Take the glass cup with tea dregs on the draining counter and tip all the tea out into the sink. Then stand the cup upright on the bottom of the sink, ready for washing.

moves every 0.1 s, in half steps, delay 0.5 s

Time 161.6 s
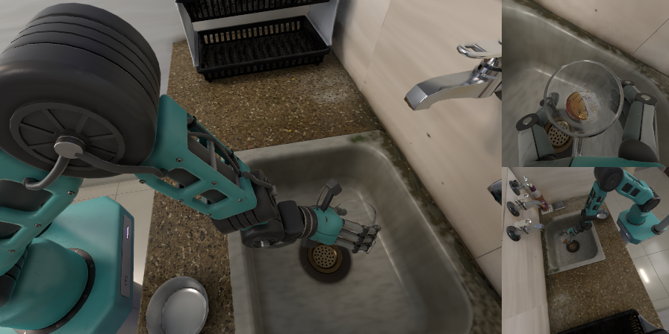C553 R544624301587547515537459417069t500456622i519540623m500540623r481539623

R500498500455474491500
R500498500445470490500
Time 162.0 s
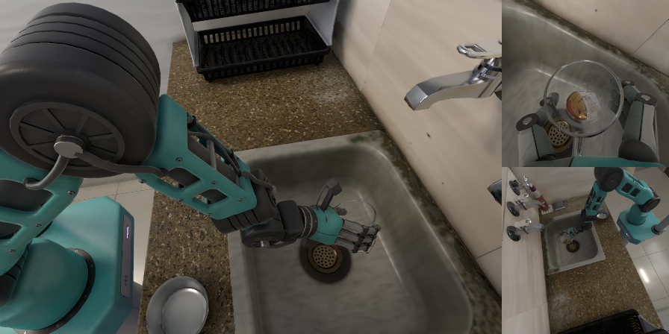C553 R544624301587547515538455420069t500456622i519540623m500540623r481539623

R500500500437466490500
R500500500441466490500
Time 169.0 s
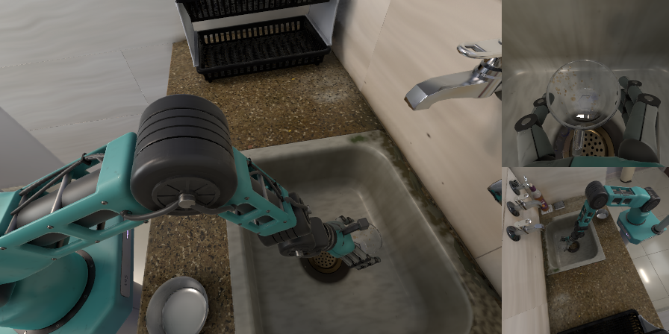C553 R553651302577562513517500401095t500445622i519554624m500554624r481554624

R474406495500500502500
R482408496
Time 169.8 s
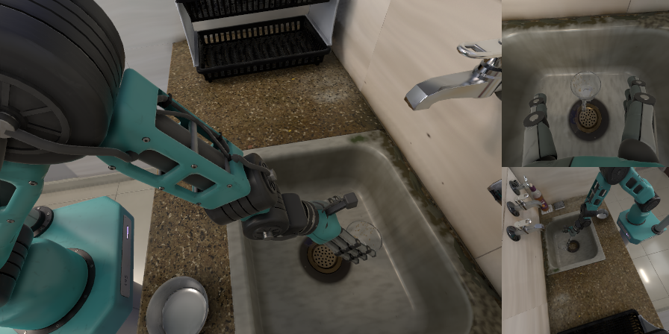C553 R539619300577563513517500401106t500436622i519563623m500562624r481563623

hold
hold
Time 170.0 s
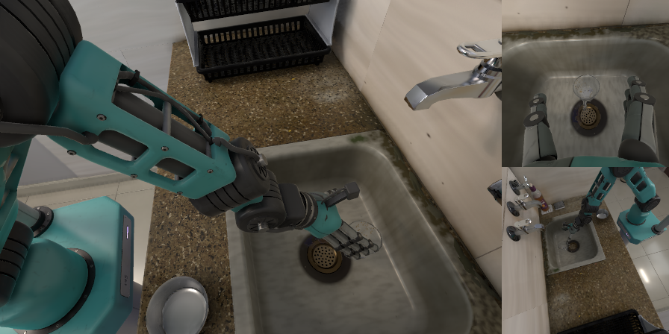C553 R538613300577563513517500401106t500436622i519563623m500562624r481563623

hold
hold
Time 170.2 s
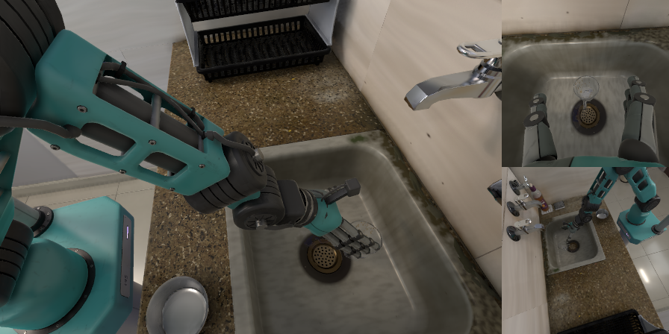C553 R538612300577563513517500401106t500436622i519563623m500562624r481563623

hold
hold
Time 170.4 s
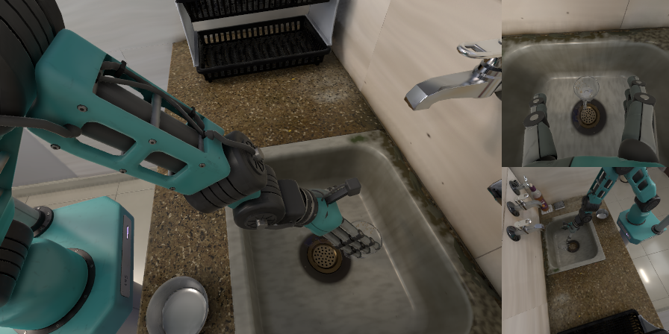C553 R538612300577563513517500401106t500436622i519563623m500562624r481563623

hold
hold
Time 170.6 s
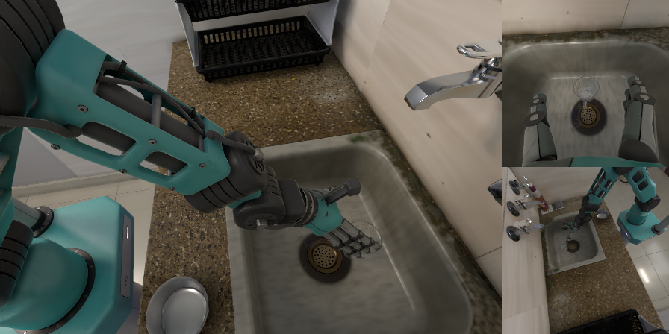C553 R538612300577563513517500401106t500436622i519563623m500562624r481563623

hold
hold
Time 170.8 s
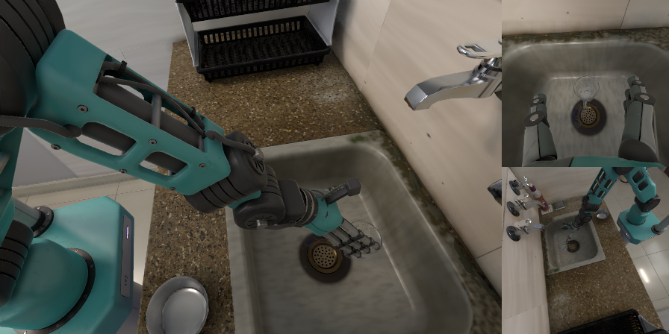C553 R538612300577563513517500401106t500436622i519563623m500562624r481563623

hold
hold
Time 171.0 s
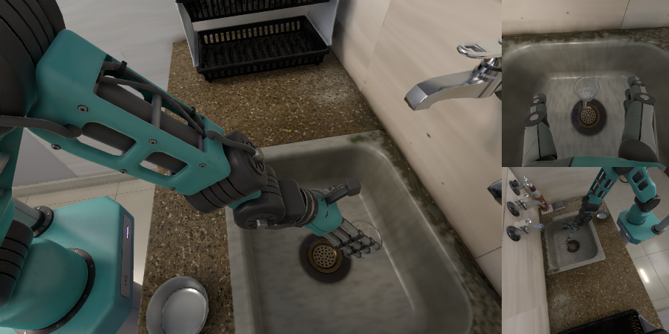C553 R538612300577563513517500401106t500436622i519563623m500562624r481563623

hold
hold
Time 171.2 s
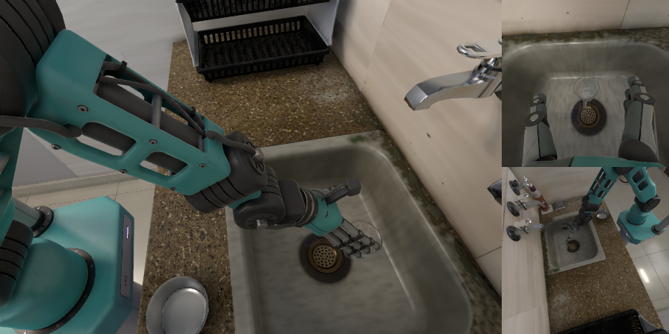C553 R538612300577563513517500401106t500436622i519563623m500562624r481563623

hold
hold
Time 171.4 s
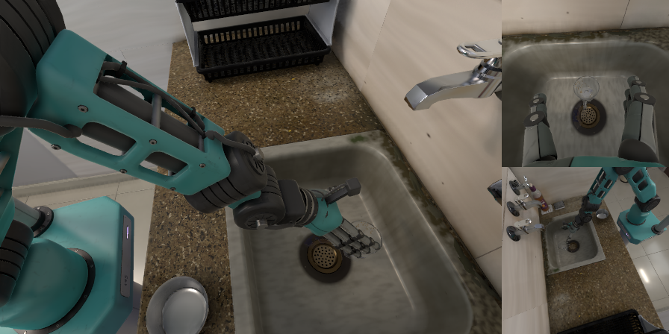C553 R538612300577563513517500401106t500436622i519563623m500562624r481563623

hold
hold
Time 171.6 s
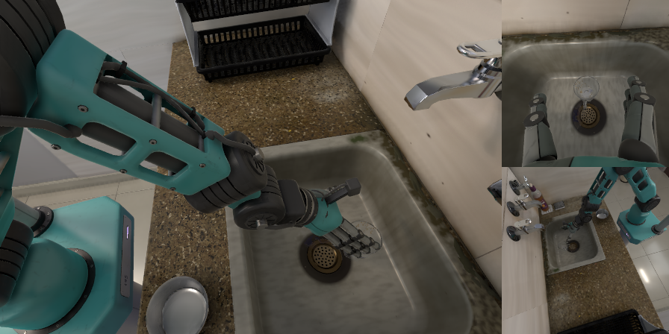C553 R538612300577563513517500401106t500436622i519563623m500562624r481563623

done
